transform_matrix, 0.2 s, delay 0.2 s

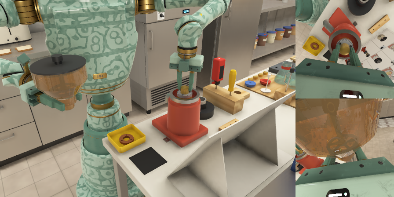R 516 -104 1080, 69 70 -18, 71 -70 1, 52. L 377 296 992, 0 0 -100, 62 78 0, 31. Base. Camera 1086 -38 1374, -85 22 -49, 27 96 -3
right matrix: 0.124 0.710 0.693 0.516 0.132 -0.704 0.698 -0.104 0.983 0.006 -0.181 1.080; gripper: 0.052
left matrix: -0.782 0.623 0.002 0.377 0.623 0.782 -0.004 0.296 -0.004 -0.002 -1.000 0.992; gripper: 0.031
base: 0.000 0.000 0.000

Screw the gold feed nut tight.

right matrix: 0.123 0.710 0.693 0.517 0.131 -0.704 0.698 -0.104 0.984 0.005 -0.180 1.080; gripper: 0.041
left matrix: -0.016 1.000 0.009 0.378 1.000 0.017 -0.014 0.293 -0.014 0.009 -1.000 0.991; gripper: 0.000
